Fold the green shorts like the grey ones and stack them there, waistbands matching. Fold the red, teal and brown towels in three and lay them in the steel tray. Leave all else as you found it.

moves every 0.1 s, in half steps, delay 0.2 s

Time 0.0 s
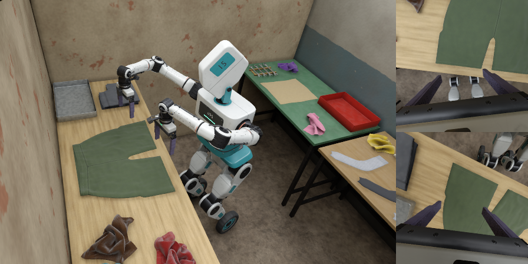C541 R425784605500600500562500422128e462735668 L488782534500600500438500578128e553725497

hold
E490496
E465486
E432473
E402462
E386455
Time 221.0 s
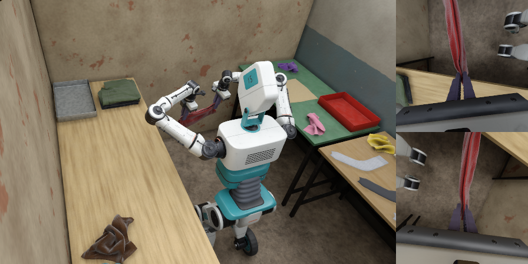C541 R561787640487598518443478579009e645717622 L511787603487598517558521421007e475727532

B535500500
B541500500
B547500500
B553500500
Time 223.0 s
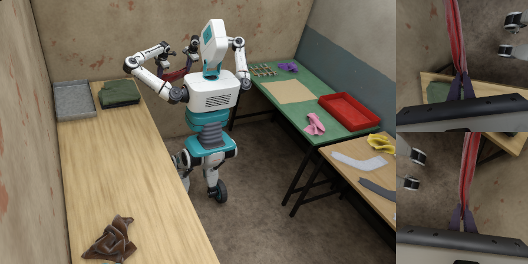C541 R512788755487598517442479579009e596717733 L462788718487598517558521421007e427727643

B529500500
B521500501
B514500500
B507500500
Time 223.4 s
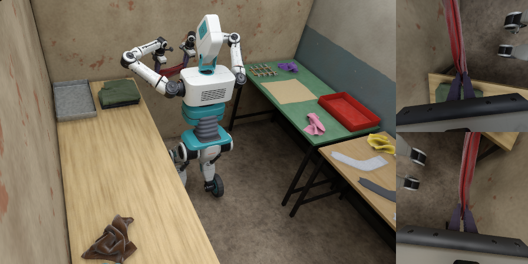C541 R506788769487598517443479579009e590717748 L456788732487598517558521421007e421727658

B502500502
B502500508
B505500516
B508500524
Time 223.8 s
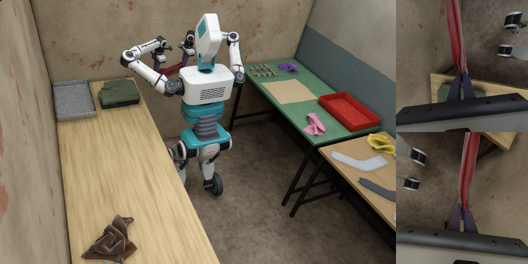C541 R505788771487598517442478579009e588717752 L455788733487598517558521421007e419727662

B511500531
R498500499 L498500499 B513500538
R498500499 L498500499 B515501544
B516501551
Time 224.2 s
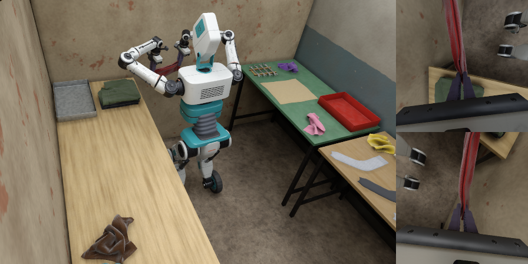C541 R494787770486598516436478574009e580717758 L447787729486598516564521426008e418727656

R498500499500498500500 B518501557
L499500497500498500500 B520501562
B522501566
R498500499500498500500 B523501570
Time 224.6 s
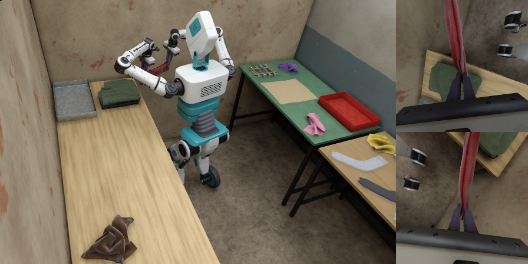C541 R471787766483598513425478563009e560717768 L432787718483598513575521437008e415727642

B524502574
B525502577
B526502579
B526502581
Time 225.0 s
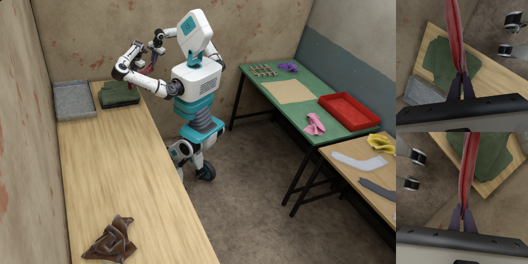C541 R442787756481598509413479544009e529717776 L415788700481598509587521456007e415727622

B527502581
L499500498500498500500 B527502581
B526502581
B526502580
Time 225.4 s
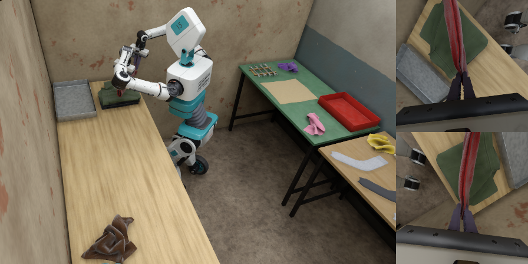C541 R414787736479598504405479521009e493717778 L401788676479598504595521479007e421727601

B525502578
B524502575
B523501572
B522501568
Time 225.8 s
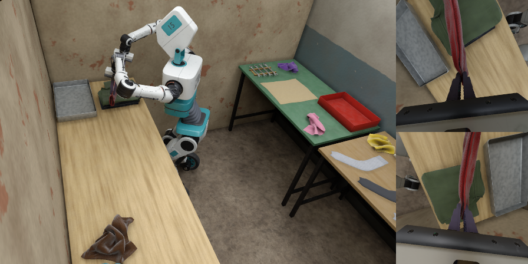C541 R391788711479598499402479497009e458717771 L393788649479598499598521503007e431727581

B521501563
B519501558
R500500502 L500500502 B517501553
B515501546
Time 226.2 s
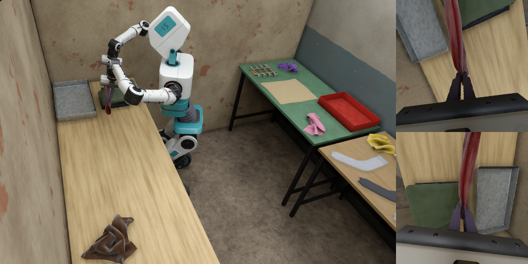C541 R378788686479598495405479477009e430717758 L392788626479598495595521523007e444727567

B513501540
B511500533
B509500526
L500498502 B506500519
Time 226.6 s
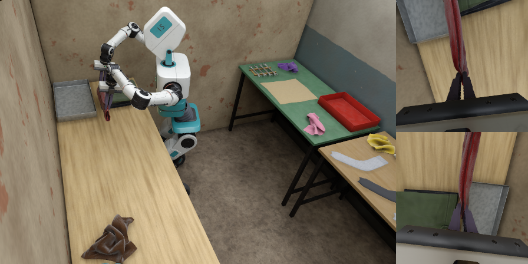C541 R371788668480598492409479465009e412717746 L395788611480598492591521536007e454727559

B503500511
R502498502 L500498502500500500500
hold
R500500502 L500500500
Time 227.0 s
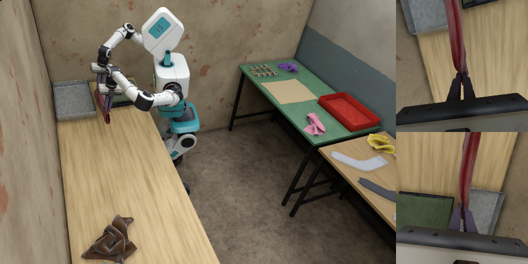C541 R370788662481598491411479460009e405717740 L396788605481598491589521540007e459727556

hold
hold
hold
hold
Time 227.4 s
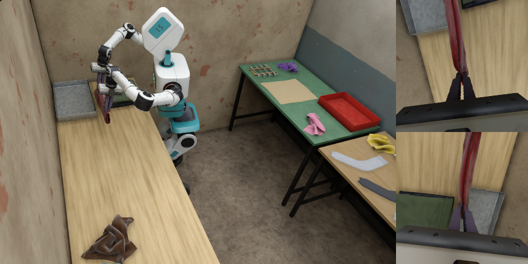C541 R370788662481598491411478460009e406717740 L396788606481598491589521540007e459727556

R491500505 L491500505
R482500512500500502500 L480500511500500502500
R469500522499500504500 L467500519499500504500
R460500526497500506500 L458500526497500506500
R451500531497500506500 L449500531497500506500
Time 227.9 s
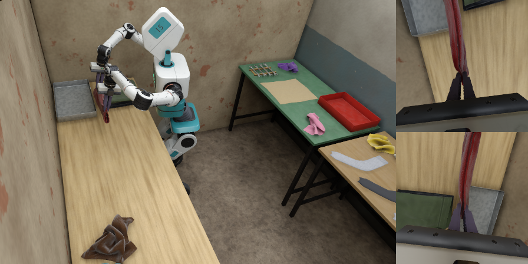C541 R367788664480597491411478461009e405718741 L393788607480598491589522540007e457727557

R444500534499500508500 L443500532499500508500
R442500534499500508500 L441498532499500508500
R442498534497500508500 L441500532497500508500e464490541
R440500534497500510500 L438500533497500510500
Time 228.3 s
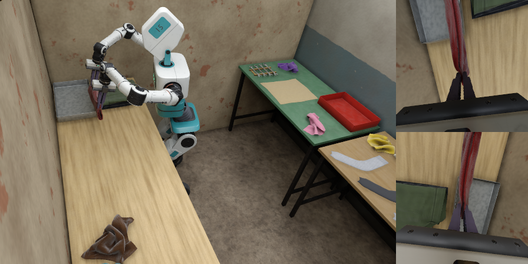C541 R356788671475596489412473462009e404720746 L381788614476596489588527539007e449726564

R441500532497500510500 L438498533497500510500
R441500530497500510500 L441500530497500510500
R441500532497500510500 L439500529497500510500
R439498531496500512500 L439500529496500512500
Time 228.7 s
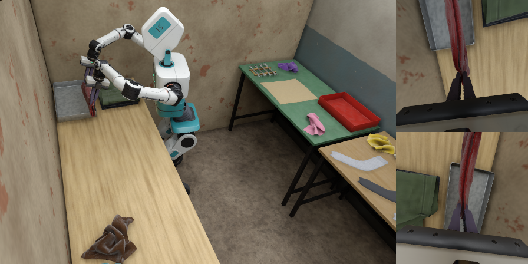C541 R343788678470595487413467462009e404723750 L368788621471595487587532538007e440725574

R439500529496500512500 L439500529496500512500
R439502529496500512500e497512508 L439502529496500512500e473502547
R439506529494500511500e497512508 L437506529496500512500e475504549
R439508527494500511500 L437508527494500513500
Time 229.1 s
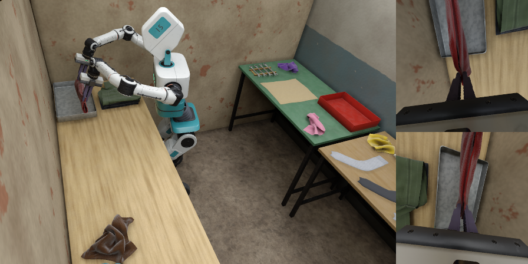C541 R330788685464592484416460463008e402727753 L354788628464592484584539537007e432726584

R437510527494500513500 L439510527494500513500
R438510525496500514500 L439512527496500514500
R440514526496500512500 L440514526496500512500
R438518523494500511500 L438516523494500511500
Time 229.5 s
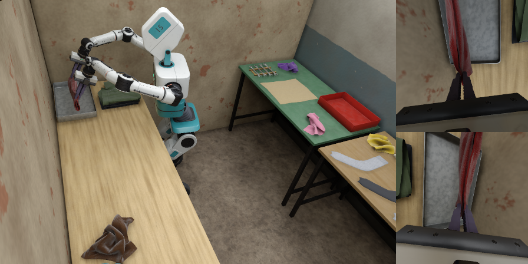C541 R316790692456588481419453465008e401730755 L341790634457588481581547535007e426728596

R438522521494500513500 L439522519494500513500
R441530514496500512500 L443532514496502512500
R449538505497500510500 L449540505497502510500
R456548500497502508500 L456548500497500508500
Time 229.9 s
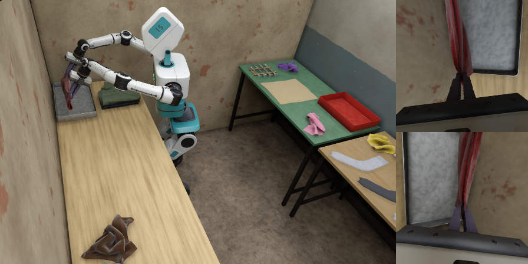C541 R303795697450584478423445466008e399737754 L327794639450584478577554533007e421735608

R465556501 L465556501e491536531
R482560501500500502500 L482560501
R500562502502500498500 L497562504502500500500
R519558509505500491500 L517560509505500493500
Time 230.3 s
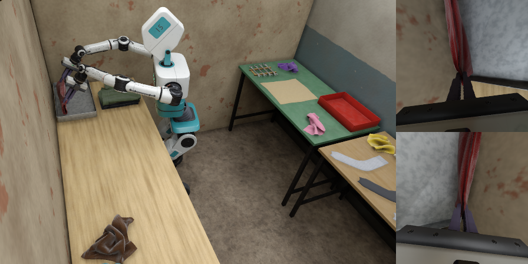C541 R294806697447582477425442468008e396745749 L319806640448582477575557532007e419744616

R532554515506500485500 L532554513506500485500
R542548518507500481500 L542548518507500481500
R545546521509500479500 L545544521509500479500
R545540521509500479500 L546538519509500479500
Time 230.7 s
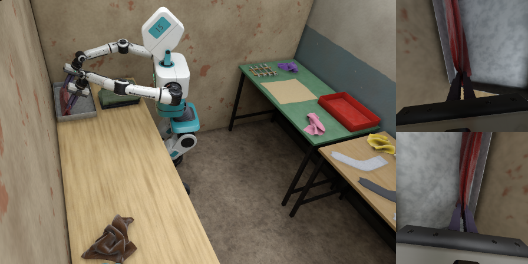C541 R299819699454587480421450466008e395750748 L323819642454587480580550534007e418750616

R542532518507500481500 L542532516509500483500
R536524515507500483500 L536524513506500485500
R532518513506500487500 L531518513506500487500
R525512510505500491500 L525512512504500488500e501498504
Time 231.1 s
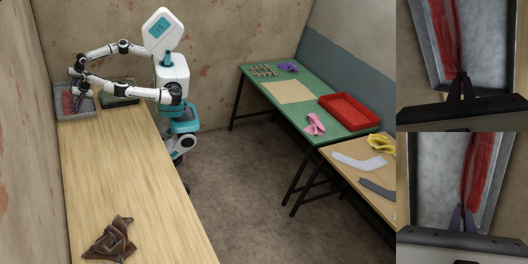C541 R308827703467593485414464463008e395752750 L333827646467593486586536537007e417753615

R517506507503500492500 L517508507503500492500
R510502503 L510502503
L504502501
L500500500500500498500
